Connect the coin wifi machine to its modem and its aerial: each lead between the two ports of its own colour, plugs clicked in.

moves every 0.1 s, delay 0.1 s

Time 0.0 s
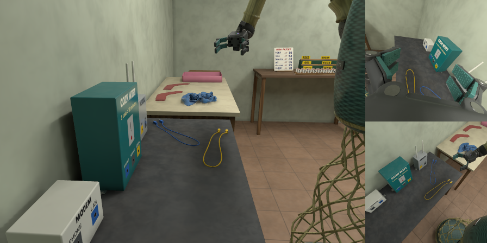C519 R553521550451534420414497551112e620391567

hold
B504500506
B513500521
R497501499 B522501538
B528501547
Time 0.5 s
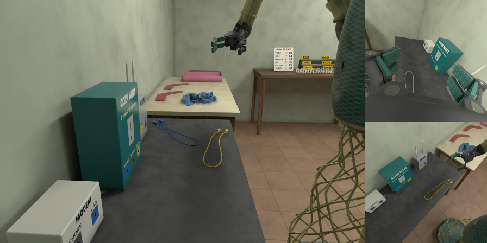C519 R543521543456534417411496545112e608391563

R496501497 B528501546
R501499498 B522501537
B512500521
R505498501
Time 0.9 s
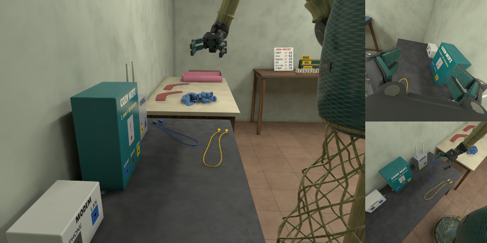C519 R525521527466534412406497535112e589391555

R504498502
hold
hold
hold
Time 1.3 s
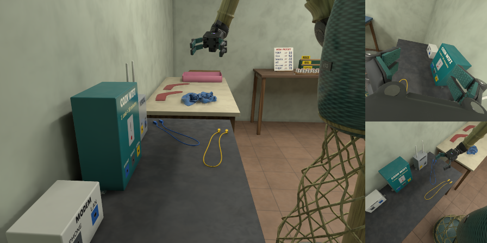C519 R526521528466534412407497535112e589391556

hold
hold
hold
hold
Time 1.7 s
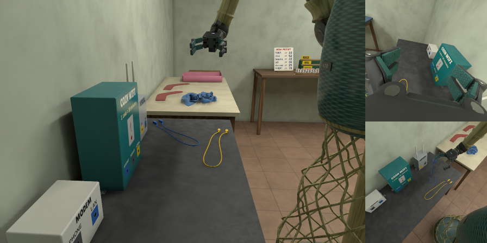C519 R526521528466534412407497535112e589391556

R494507505502499500460
R489514512505498501460
R485519517510496502460
R482522519513494503460e479510486
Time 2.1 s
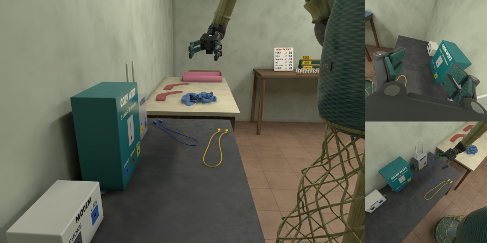C519 R522526533468541414405492531074e584394555

R481525520515494503466e476512484
R480527521516494503500e475513484
R478528524516493503500e475515484
R477530525516493502500e474517484
